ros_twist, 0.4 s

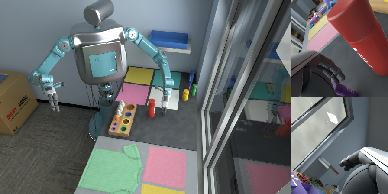R 558 -350 383, 74 7 -67, 66 6 74, 96, tips 15 -12 123, 21 106 124, 4 106 125. L 499 345 51, 0 0 -100, -89 46 0, 34, tips 15 -22 125, 22 -71 126, 4 -71 125. Base. Camera 1444 -196 1193, -68 28 -68, 36 93 2

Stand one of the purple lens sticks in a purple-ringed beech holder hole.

right_twist: {linear: {x: 0.000, y: 0.000, z: 0.000}, angular: {x: 0.00, y: 0.00, z: 0.00}}
right_gripper: {position: 0.096}
right_thumb: {thumb_x: 0.000, thumb_y: 0.000, thumb_z: 0.000}
right_index: {index_x: 0.000, index_y: 0.000, index_z: 0.000}
right_middle: {middle_x: 0.000, middle_y: 0.000, middle_z: 0.000}
left_twist: {linear: {x: -0.003, y: 0.004, z: 0.000}, angular: {x: 0.00, y: 0.00, z: 0.00}}
left_gripper: {position: 0.021}
left_thumb: {thumb_x: 0.000, thumb_y: -0.018, thumb_z: 0.000}
left_index: {index_x: 0.000, index_y: 0.013, index_z: 0.000}
left_middle: {middle_x: 0.000, middle_y: 0.011, middle_z: 0.000}
cmd_vel: {linear: {x: 0.000, y: 0.000}, angular: {z: 0.000}}
